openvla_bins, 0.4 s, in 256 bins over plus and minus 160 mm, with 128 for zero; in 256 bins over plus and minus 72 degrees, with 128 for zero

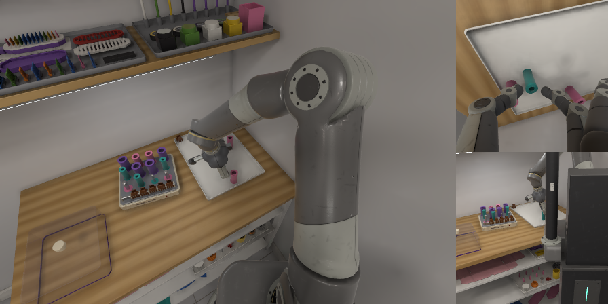R -22 56 880, 19 41 89, -29 -84 45, 35, tips 0 -30 176, 30 123 158, 0 28 178, -30 125 157. Base. Camera 778, 0 -66 -75

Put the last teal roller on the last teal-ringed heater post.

128 135 136 128 128 128 30 128 134 128 128 128 128 128 123 128 128 128 128 128 128 128
